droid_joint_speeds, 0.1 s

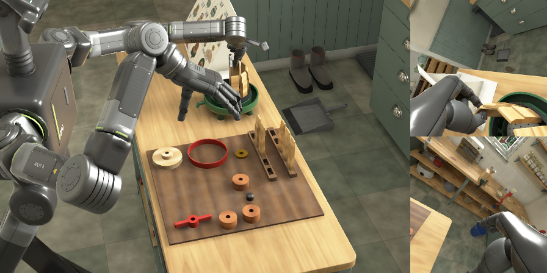R joints 111 44 -64 102 -102 104 -134, 457 -204 514, 7 -5 -100, 99 9 7, 96, tips 15 -12 123, 21 106 124, 4 106 125, -13 107 122, -28 104 102. L joints 61 51 -51 61 26 -94 62, 516 583 153, -26 11 -96, -38 -93 -1, 0, tips 16 -38 124, 16 -56 126, 7 -45 62, -10 -43 56, -22 -42 51. Torso joints 384. Base. Camera 524 -1361 1357, -5 79 -62, 100 4 -4

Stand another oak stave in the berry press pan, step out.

[0.00, 0.00, 0.00, 0.00, 0.00, 0.00, 0.00, 0.00, 0.000, 0.000, 0.000, 0.000, 0.000, 0.000, 0.000, 0.000, 0.000, 0.000, 0.000, 0.000, 0.000, 0.000, 0.000, 0.00, 0.00, 0.00, 0.01, 0.00, 0.00, 0.00, 1.00, -0.001, 0.023, 0.006, 0.000, -0.029, 0.005, 0.000, 0.000, 0.000, 0.000, 0.000, 0.000, 0.000, 0.000, 0.000, 0.000, 0.000, 0.000, 0.00]
